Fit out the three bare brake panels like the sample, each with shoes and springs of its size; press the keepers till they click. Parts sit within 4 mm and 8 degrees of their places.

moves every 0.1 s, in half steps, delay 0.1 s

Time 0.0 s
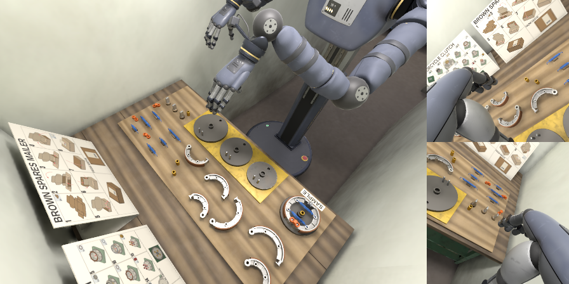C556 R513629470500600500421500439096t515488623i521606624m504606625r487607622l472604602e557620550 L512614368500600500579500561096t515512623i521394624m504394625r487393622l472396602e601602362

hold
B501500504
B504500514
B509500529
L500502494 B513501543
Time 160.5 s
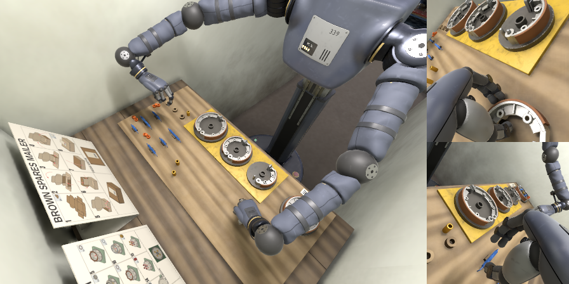C556 R452665412515597481591479463031t515524624i523569625m506570626r490540566l478539559e482602468 L536693298500600501525501403036t515479625i523428625m506427626r490460566l478461560e601624314

hold
hold
Lt500494500i500505500m500506500
hold
Li500505500m500506500
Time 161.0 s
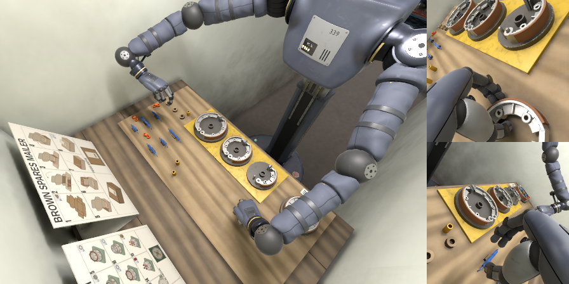C556 R452664412515597481591479463031t515524624i523569625m506570626r490540566l478539559e482602468 L536694298500600500525500403031t515476625i523430626m506430626r490460566l478461560e600624314

Lt500495500i500505500m500506500
Lt499495500i500505500m500506500
Li500506500m500506500
Lt499500500i500506500m500501500
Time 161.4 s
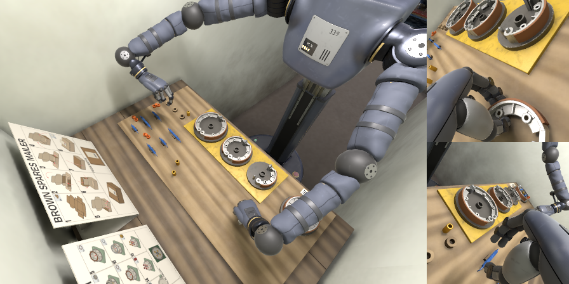C556 R452664412515597481591479463031t515524624i523569625m506570626r490540566l478539559e482602468 L536694298500600500525500403020t515472625i523436626m506436626r490460566l478461560e600624314

Lt501493498i500503499m500504498
Lt502484495i499505497m499507496r500500498l501499498
Lt503475491i498508496m499511495r500500497
L500490500t502475491i498510496m499511495l501500497
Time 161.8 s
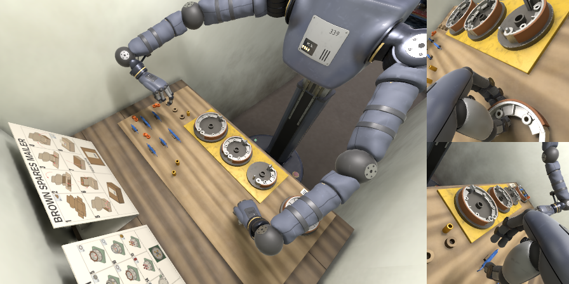C556 R452665412515597481591479463031t515524624i523569625m506570626r490540566l478539559e482602468 L536694298500600500525500403018t515471624i524438625m506437625r490460565l479461559e600624314

L501470502500498500500t502477492r500500497l500500498
L501450504500486500500i499512496m500511495r500500497l500500498
L502432510500470500500l500500498
L505424524500458500500r500500497l501499498e586512477
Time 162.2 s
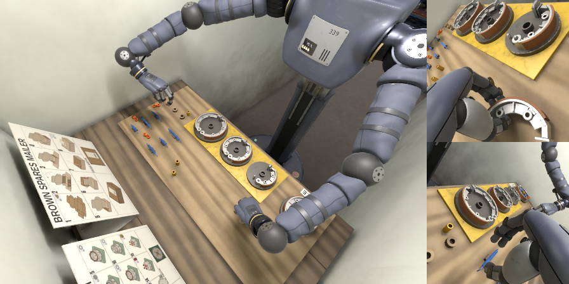C556 R452665412515597481591479463031t515524624i523569625m506570626r490540566l478539559e482602468 L536686298500600500532500405017t516470624i524437625m506438625r490460561l479460556e605625312

L510426541500452500500
L513438561500450500500r500499497l500499498
L514454578501450502500
L516474588501450502500
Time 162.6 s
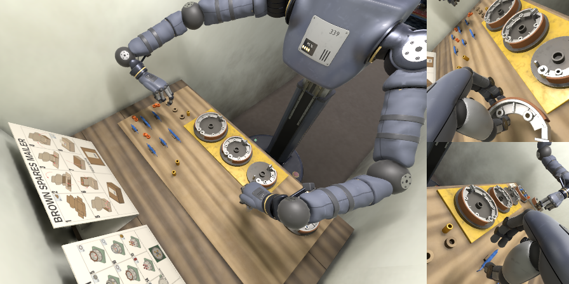C556 R452664412515597481591479463031t515524624i523569625m506570626r490540566l478539559e482603468 L538672308500600499563499423017t516470624i524437625m507438625r490459558l479459553e624628309

L516488590502452499500r499499498l500499498
L516496590502452499500
L516502590500450500500
L517512586501452502500m499511496r500498499
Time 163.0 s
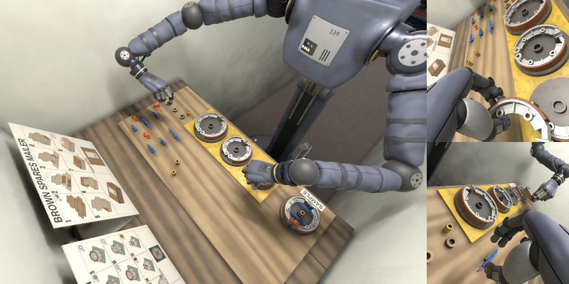C556 R452664412515597481591479463031t515524624i523569625m506570626r490540566l478539559e482603468 L542670327500600499587499450017t516470624i524437625m507438625r490458556l478458551e638633312

L514520574503458501500
L510528552502468499500
L503532525500480500500
L500528506500490500500
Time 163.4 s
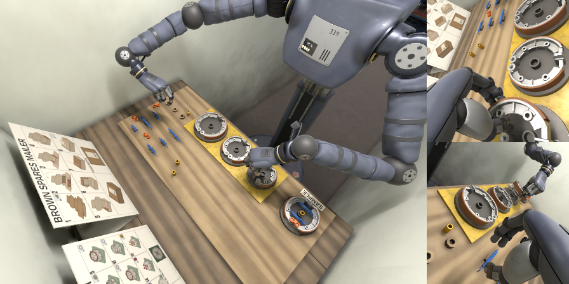C556 R452664412515597481591479463031t515524624i523569625m506570626r490540566l478539559e482603468 L545675341500600500597500476017t516470624i524437625m506438625r490457556l478458551e645640320

L500514500
hold
hold
L500498500502502499500
L498500501504504499500
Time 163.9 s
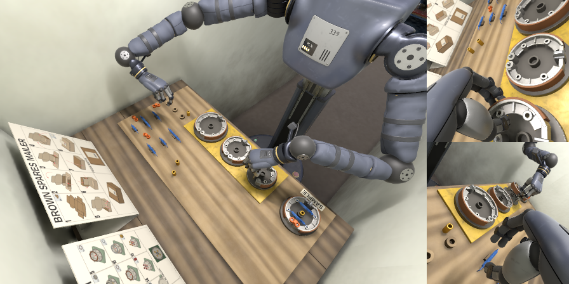C556 R452664412515597481591479463031t515524624i523569625m506570626r490540566l478539559e482603468 L545678341500600500598500479017t516470624i524437625m506438625r490457556l478458551e646642322

L497500499504508500500
L498500501504510500500
L498500501
L498504501
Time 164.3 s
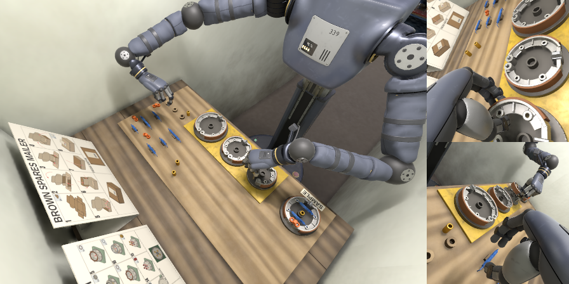C556 R452665412515597481591479463031t515524624i523569625m506570626r490540566l478539559e482603468 L545678341500600502597500474017t516470624i524437625m506438625r490457556l478458551e645641321

L500506500
L502508499500502500500
L502508499
L500508500
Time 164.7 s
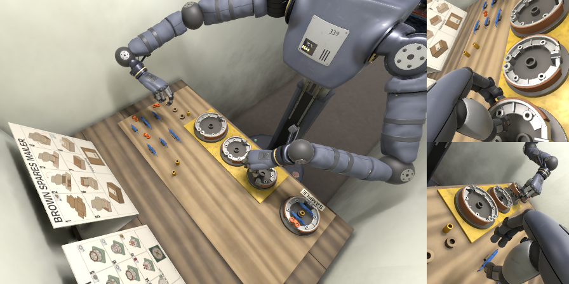C556 R452665412515597481591479463031t515524624i523569625m506570626r490540566l478539559e482603468 L544679341500600503596501473017t516470624i524437625m506438625r490457556l478458551e645641321

L501506502
hold
L500500500
hold
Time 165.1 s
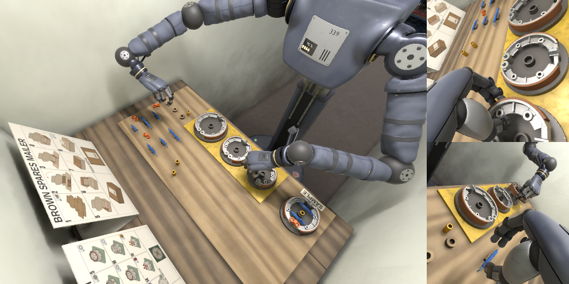C556 R452664412515597481591479463031t515524624i523569625m506570626r490540566l478539559e482603468 L544681341500600503596500472017t516470624i524437625m506438625r490457556l478458551e645642321

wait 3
L500500500
L500502500
hold
L500504500
L500504500
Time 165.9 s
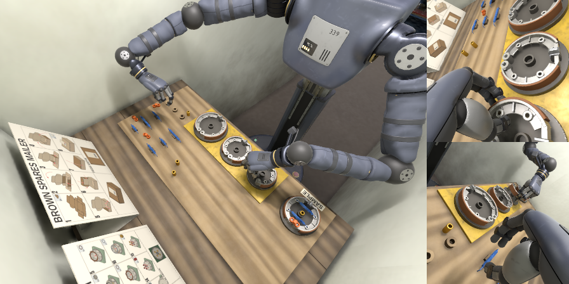C556 R452664412515597481591479463031t515524624i523569625m506570626r490540566l478539559e482603468 L544681341500600503596501472017t516470624i524437625m506438625r490457556l478458551e645642321

L500504500
L500504500
L500506500
hold
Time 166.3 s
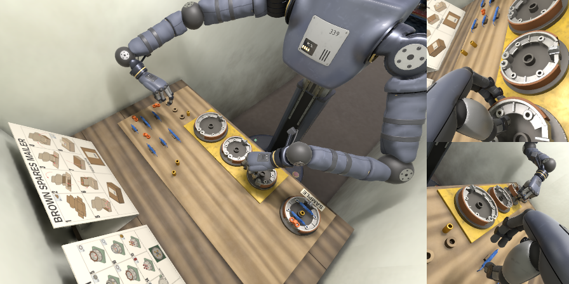C556 R452664412515597481591479463031t515524624i523569625m506570626r490540566l478539559e482603468 L544682341500600503596500473017t516470624i524437625m506438625r490457556l478458551e645642322

hold
L500498500501500502500
hold
hold
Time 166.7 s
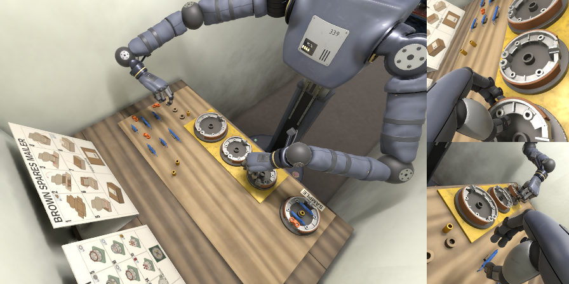C556 R452665412515597481591479463031t515524624i523569625m506570626r490540566l478539559e482603468 L544683341500600503596501473017t516470624i524437625m506438625r490457556l478458551e645642322

L501500502
L501500502497504499500
L501502502
L500506500
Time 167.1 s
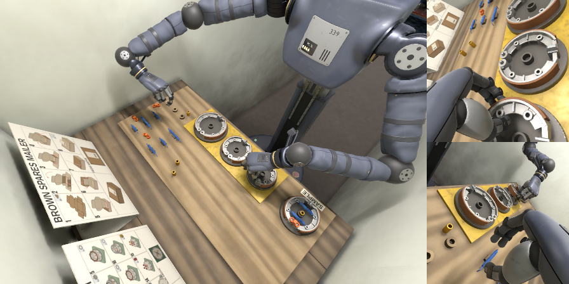C556 R452664412515597481591479463031t515524624i523569625m506570626r490540566l478539559e482603468 L544683341500600502596501471017t516470624i524437625m506438625r490457556l478458551e645642322

L501510502
L501510502
L500508500
L500510500
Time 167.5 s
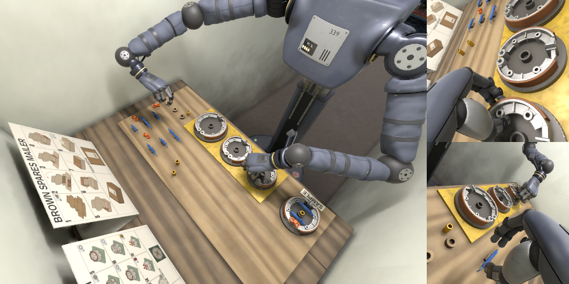C556 R452664412515597481591479463031t515524624i523569625m506570626r490540566l478539559e482603468 L544685341500600502596501471017t516470624i524437625m506438625r490457556l478458551e645642322

L500510500
L500510500
L500508500
L501510502
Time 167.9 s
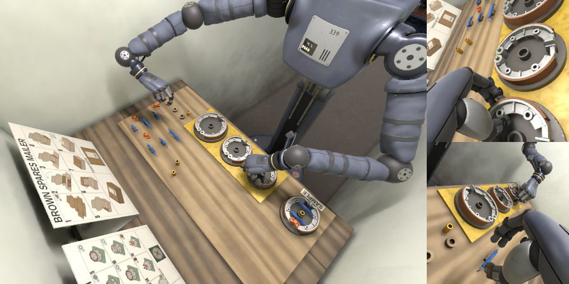C556 R452664412515597481591479463031t515524624i523569625m506570626r490540566l478539559e482603468 L544687341500600502596500471017t516470624i524437625m506438625r490457556l478458551e645643323

L501508502500502500500t500478492i498512496m500510496
L503506501500504500500
L503504501500506500500
L503502501502508499500
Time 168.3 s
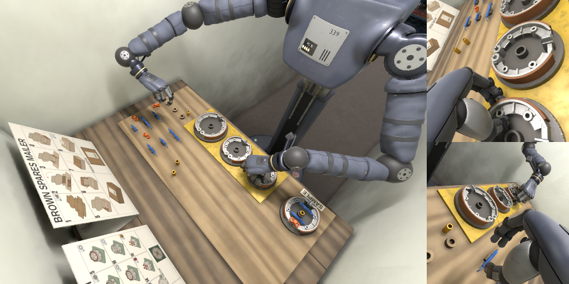C556 R452664412515597481591479463031t515524624i523569625m506570626r490540566l478539559e482603468 L545689341500600502595501469017t515470624i524438625m507438625r490457556l478458551e646643323

L502500499502506499500
L500500500500504500500
hold
hold
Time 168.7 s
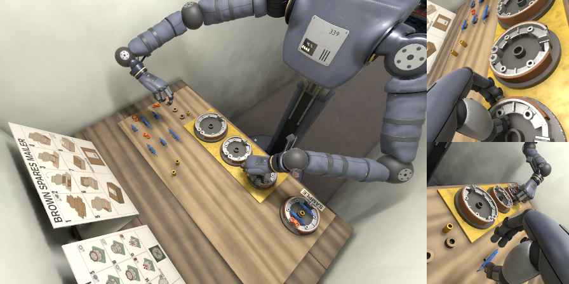C556 R452665412515597481591479463031t515524624i523569625m506570626r490540566l478539559e482603468 L545689341500600502594501465017t515470624i524437625m507438625r490457556l478458551e645642322

Ri500501500
Rt500496501i500506501m500496497
Rt500486502i498518502m499483486
Rt500474501i495528501m499475469
Rt500470498i493529497m500478460
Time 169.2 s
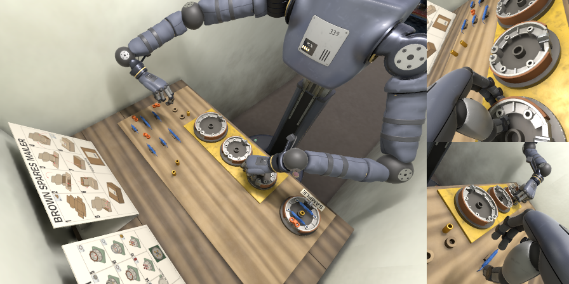C556 R452664412515597481591479463039t515516626i523581627m506559617r490540566l478539559e482603468 L545689341500600502594501465017t515470624i524437625m507438625r490457556l478458551e645642322

Rt501477497i494519496m501491467
Ri496508497m501500480
Rm500500491
Rm500500495
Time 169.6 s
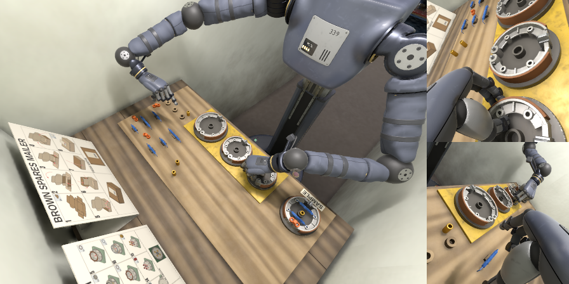C556 R452664412515597481591479463070t515488623i516603625m506545577r490540566l478539559e482603468 L545689341500600502594501465017t515470624i524437625m507438625r490457556l478458551e645642322

Rm500499498
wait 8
Lt502478492
hold
hold
hold
hold
hold
hold
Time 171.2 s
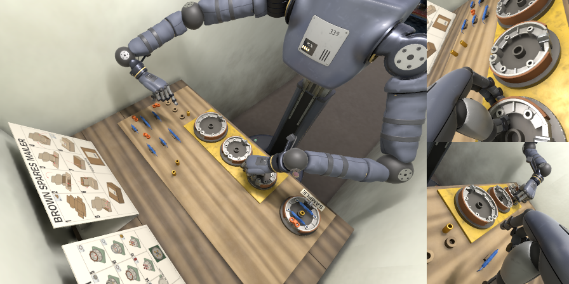C556 R452664412515597481591479463071t515488623i515604624m506544575r490540566l478539559e482603468 L545689341500600502594501465017t516470624i524437625m507438625r490457556l478458551e645642322

R503500497500510500500t500505501i500498500 Lt501480493i498511496m499509496
R505502491503520501500t500515501i500490501 Lt500491498i499505499m500504499
R506504487503534503500t500516501i500488501 Lt500501500i500499500m500499500
R508506482503544503500t500513500 L503498501t500502500i500498500m500498500
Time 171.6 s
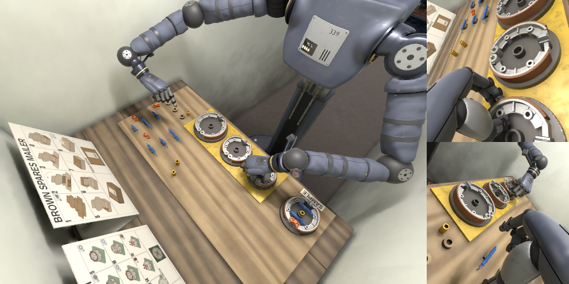C556 R452665411512597481587480454058t516497624i515596626m506544575r490540566l478539559e483603471 L545689341500600502594501465018t516470624i524437625m507438626r490457556l478458551e645642322

R509506479505548502500t500513500i500491499e512490558 L503490501t500503500i500497500m500497500
R510506477505550502500t500514500i500490499e511486554 L500480500t500503500i500496500m500496500
R510506477505552502500t500514500i500490500 L499472498t500504500i500495500m500494500r500501502l500501501
R510508477504554500500t500511500i500488500 L500466500i500497500r500502506l500501503
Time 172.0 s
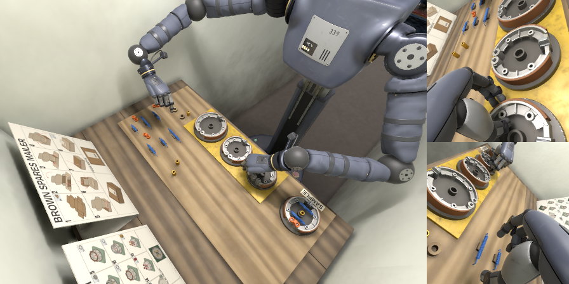C556 R454667406504598483565484425035t516514624i515583625m506544575r490540566l478539559e485601483 L545686341500600502594501465025t515474624i524433625m507434626r490457556l478458551e645642321

R510506477504554500500t500509500i500488500 L498458501500504500500i500498500r500502504l500502503
R510508477506552500500t500508500i500488500 L494452500499512503500r500503504l501502506
R508508477506552500500t500501500i500495500 L481446490498526507500r500502504
R508510477506554500500t500504499i500494499m500500499r500500499 L471448475499538509500l500500503
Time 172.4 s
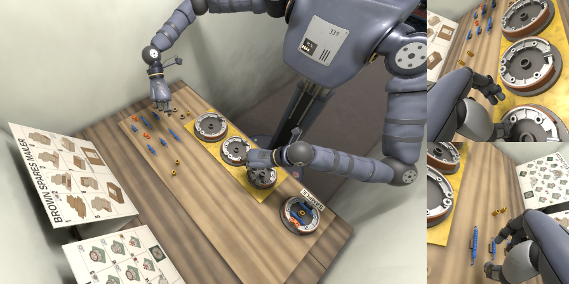C556 R456668401498599487531489406017t515525624i515570625m506543574r490540566l478539559e487599491 L544677341499600502591502459031t515476624i524430625m507430626r490460561l478461556e644640318

R506512476504554499500t500501500i500497500m500500499r500500501e498478507 L470460452500546511500l500500502
R506514478504552499500t500503500i500496500m500501500r500500501e495478498 L476472434501548513500r500500502l500500502e464474475
R507514480506550498500t500503500m500500501e496490495 L490482416503548512500
R508514482505550496500t500507498i501493498m500500499r500500499e499510492 L502486407503546512500r500499501
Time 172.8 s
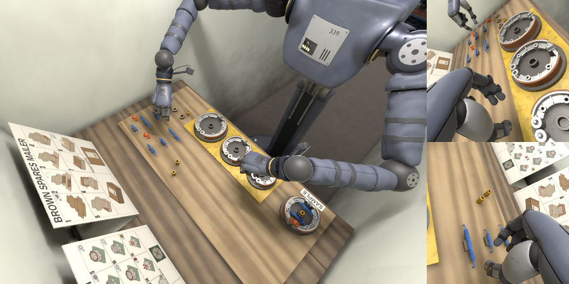C556 R457671397495600493493493401013t516527624i516566625m506544574r490540566l478539559e487595492 L538669330491600503572509431031t515476624i524430625m507430626r490461565l478461559e636633312

R507516484503550497500t500501500i500499500m500500501r500500499 L514488400503542512500r500499501
R503520486503552497500t500508498i501491498m500500499r500500498l501500499 L524490396504540509500
R501522487502554495500t501514496i502486495m500500497r500500497l501500497 L531492393504536509500
R501524491504554494500t499499500i499500500m500500501r500500501l500500501 L534494394503532507500
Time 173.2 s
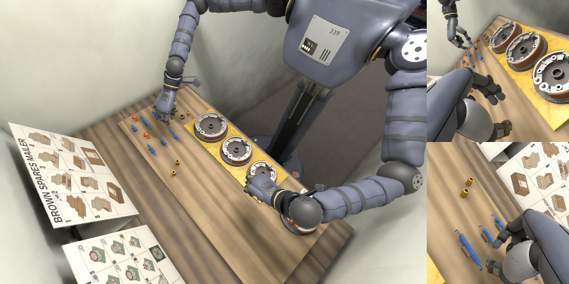C556 R458675393496600497457496410004t516533623i516560624m506544574r490540565l479539559e487599490 L541666309485598510547516413031t515476624i524430625m507430626r490460566l478461560e630628308

R498522494503550497500t499493502i498508502m500500501l500500501 L533496405502528506500
R499520496501544497500r500500502 L532494417501526504500
R500520500501532497500 L526496436501520504500
R500522500501518497500 L520498453501512502500
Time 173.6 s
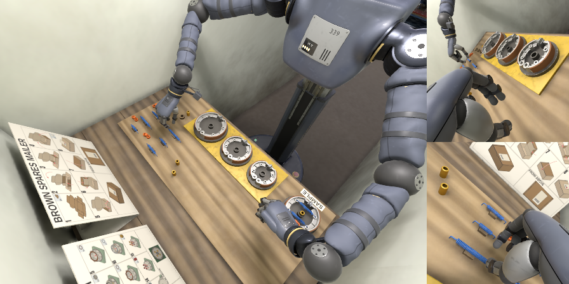C556 R458680392499600500429499430009t515530624i515563625m506544574r490540566l479539559e488606486 L547665289483597516528521406031t515476624i524430625m507430626r490460566l478461560e621620304

R500516500499508498500 L511500474500506500500
L505500490
hold
hold
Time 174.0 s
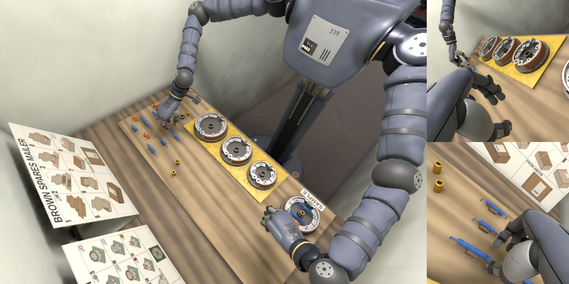C556 R458682392500600500425500434010t515529624i515564625m506544574r490540566l479539559e488608485 L549665284483597518524522405031t515476624i524430625m507430626r490460566l478461560e617616303

R505510491 L500500500
R510522483501500502500
R512526482
R508526488
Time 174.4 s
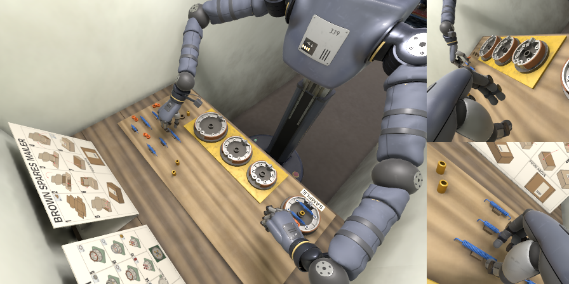C556 R460685390500600500425500434010t515529624i515564625m506544574r490540566l479539559e488610483 L549665284483597517524521405031t515476624i524430625m507430626r490460566l478461560e617616303

R506526493
R503524497e499506487
R503520497e498504490
R501514497
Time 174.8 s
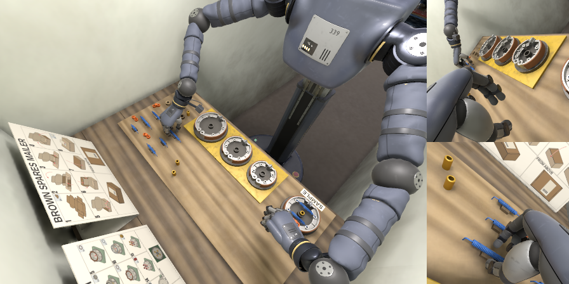C556 R461691389500600500425500434010t515529624i515564625m506544574r490540566l479539559e489613480 L549665284483597517524521405031t515476624i524430625m507430626r490460566l478461560e617616303

R502508499
hold
hold
Rt500504500i500497500
Rt500505500
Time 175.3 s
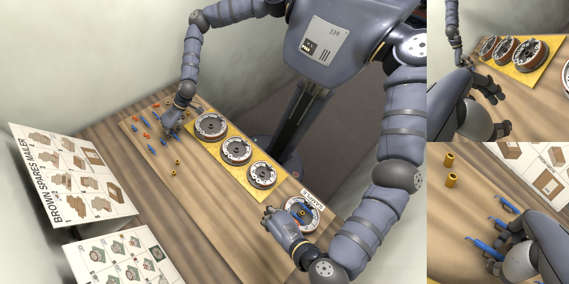C556 R461692388499600500425500434010t515529624i515564625m506544574r490540566l479539559e489614479 L549665284483597517524521405031t515476624i524430625m507430626r490460566l478461560e617617303

Rt500505500i500496500
Rt500504500i500496500
Rt500504500i500496500
Rt500504500i500496500
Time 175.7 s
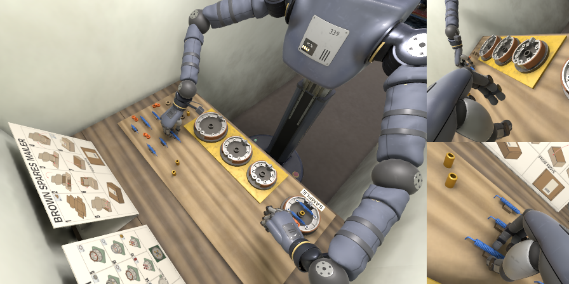C556 R461692388499600500425500434003t515534624i516560625m506544574r490540566l479539559e489614479 L549665284483597517524521405031t515476624i524430625m507430626r490460566l478461560e617617303

Rt500504500i501495500
Rt500502499i500497499
R500500500502500499500t501507497i501493497m500500498r500500498l500500499
Rt501511495i502489495m500500497r500500497l501500497
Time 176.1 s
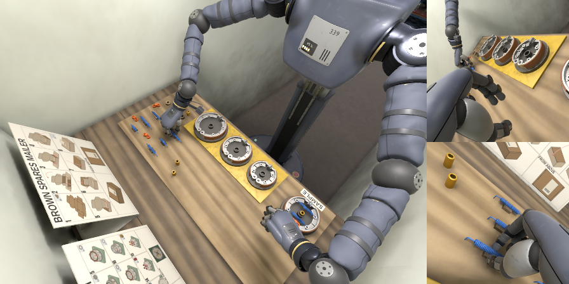C556 R461692388499600500425499434000t515536625i516558626m506544574r490540566l479539559e489613479 L549665284483597517524521405031t515476624i524430625m507430626r490460566l478461560e617617303

R500498500t501512496i502488496m500500497
R500480500m500500497r500500497l501501497
R503456501i502489496m500500497r500500497l501500497
R517432504m500500497
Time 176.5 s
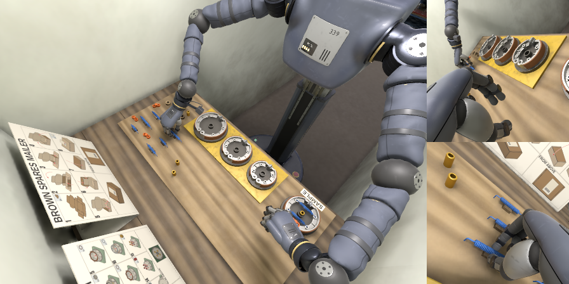C556 R461691388500600501425500434000t515537624i516557625m506544571r490540563l479539556e488613479 L549665284483597517524521405031t515476624i524430625m507430626r490460566l478461560e617617303

R537422507m500500497r500500497l500500498
R567434512
R593458517500498500500m500500497r500501497l500501498
R604482519e507500517
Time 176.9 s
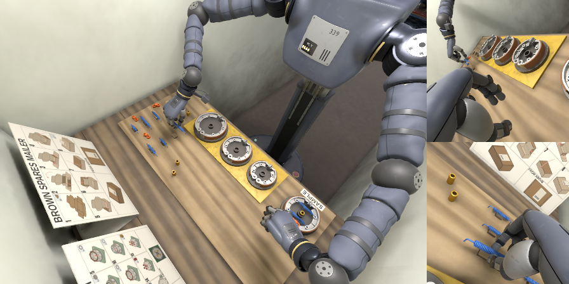C556 R469676390499600501425500434000t515537624i516557625m506544567r490540560l479539554e488608485 L549665284483597517524521405031t515476624i524430625m507430626r490460566l478461560e617617303

R604500519e507510508
R595516516501500497500t502512496m500500497r499501498l500501499e509522501
R579528514e510528498
R549536509
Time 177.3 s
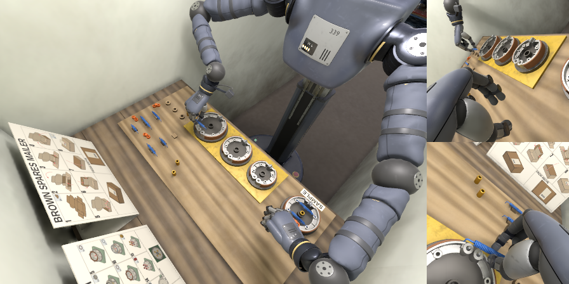C556 R491675393500600500425500434000t515537624i516557625m506544565r490541557l479540552e490610487 L549665284483597517524521405031t515476624i524430625m507430626r490460566l478461560e617616303

R521538505m500501499r500502499l500501499
R505524502
hold
R500500500
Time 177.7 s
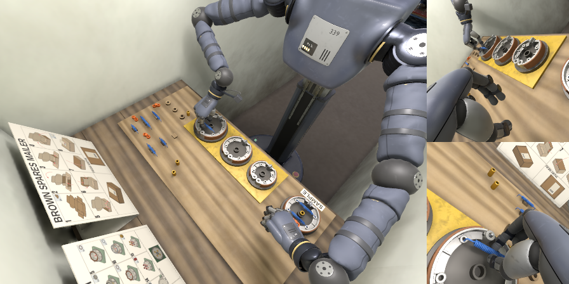C556 R497682394500600501425501434000t515537624i516557625m507545563r490542556l478542551e492614486 L549665284483597517524521405031t515476624i524430625m507430626r490460566l478461560e617617303

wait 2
R500500500499502503500
R499500498497506508500
R501500497497508510500
R502500499497508508500
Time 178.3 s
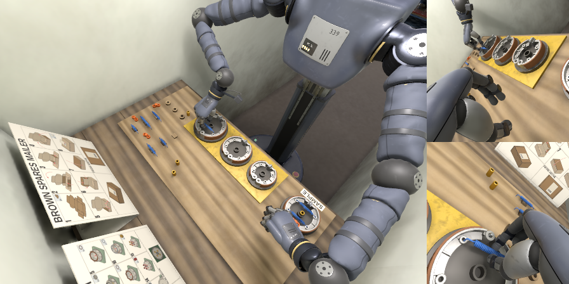C556 R497682394498600500424498435000t515537624i516557625m507545562r490543556l478542551e492615486 L549665284483597517524521405031t515476624i524430625m507430626r490460566l478461560e617617303

R502502499498504505500
hold
R500506500
R501508502
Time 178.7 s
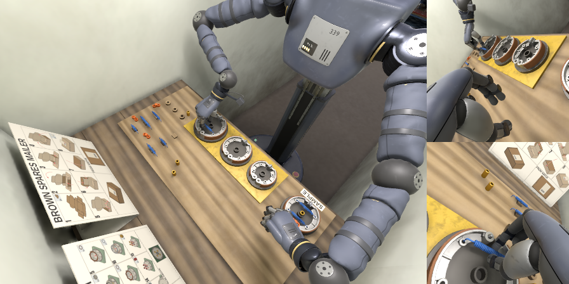C556 R497682394493600498422494438000t515537624i516557625m507545562r490543556l478542551e493617485 L549665284483597517524521405031t515476624i524430625m507430626r490460566l478461560e617617303

R501510502
R500508500
R500508500
R500508500
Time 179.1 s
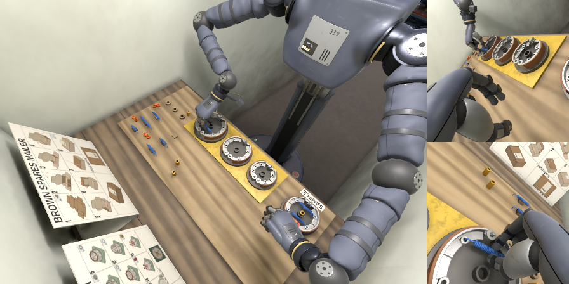C556 R497684394494600499422494438000t515537624i516557625m507545562r490543556l478542551e493618485 L549665284483597517524521405031t515476624i524430625m507430626r490460566l478461560e617617303

hold
hold
hold
Rt502506498i501495498
Rt500501500i500499500
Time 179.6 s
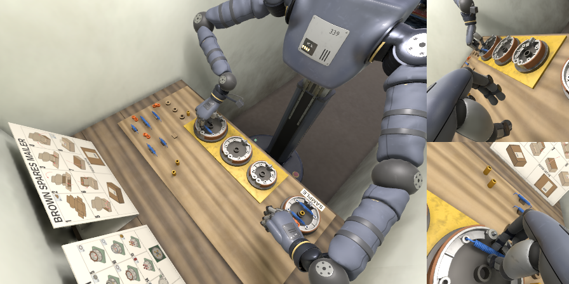C556 R497685394494600499422494438000t515537624i516557625m507545562r490543556l478542551e493618485 L549665284483597517524521405031t515476624i524430625m507430626r490460566l478461560e617617303

Rt500498500i500501500
Rt500497500i500502500
Rt500497500i500503500
hold
